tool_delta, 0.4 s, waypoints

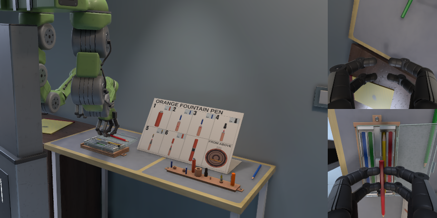R -260 527 1575, -3 100 4, 53 -2 85, 5, tips 18 -11 130, 18 10 130, -18 10 130, -18 -11 130. L -429 496 1833, 7 95 29, -17 30 -94, 21, tips 18 19 131, 18 -18 130, -18 -18 131, -18 18 130. Base. Camera 598, 1 23 97, 100 -4 0

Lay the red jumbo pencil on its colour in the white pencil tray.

R558522509501500501495t500502499i500497498m500495497r500505498 L500500500501501500499t500500500i500499500m500500500r500500500 B499500500
